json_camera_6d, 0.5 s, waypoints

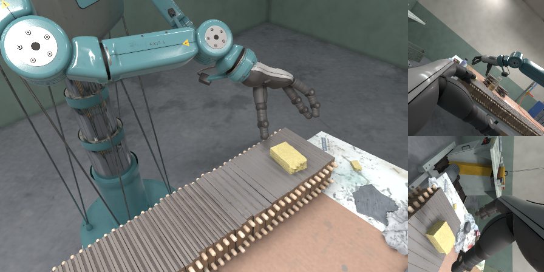R 170 -27 650, 37 92 8, 87 -38 30, 96, tips 15 -12 123, 21 102 125, 4 106 125. L -45 -231 923, -37 67 -65, -90 -9 42, 96, tips 15 12 123, 21 -106 124, 4 -106 125. Camera 1377, -9 -76 -64
{"right": {"position": [0.170, -0.027, 0.650], "rotation": [-0.312, 0.039, 0.949, 0.874, -0.379, 0.303], "gripper": 0.096, "thumb": [0.015, -0.012, 0.123], "index": [0.021, 0.102, 0.125], "middle": [0.004, 0.106, 0.125]}, "left": {"position": [-0.045, -0.231, 0.923], "rotation": [-0.221, -0.739, -0.637, -0.903, -0.092, 0.419], "gripper": 0.096, "thumb": [0.015, 0.012, 0.123], "index": [0.021, -0.106, 0.124], "middle": [0.004, -0.106, 0.125]}}

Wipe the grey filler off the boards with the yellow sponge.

{"right": {"position": [0.170, -0.063, 0.643], "rotation": [-0.302, 0.065, 0.951, 0.874, -0.379, 0.304], "gripper": 0.096, "thumb": [0.015, -0.012, 0.123], "index": [0.021, 0.105, 0.124], "middle": [0.004, 0.105, 0.125]}, "left": {"position": [-0.044, -0.231, 0.923], "rotation": [-0.220, -0.739, -0.637, -0.903, -0.092, 0.419], "gripper": 0.096, "thumb": [0.015, 0.012, 0.123], "index": [0.021, -0.106, 0.124], "middle": [0.004, -0.106, 0.125]}}
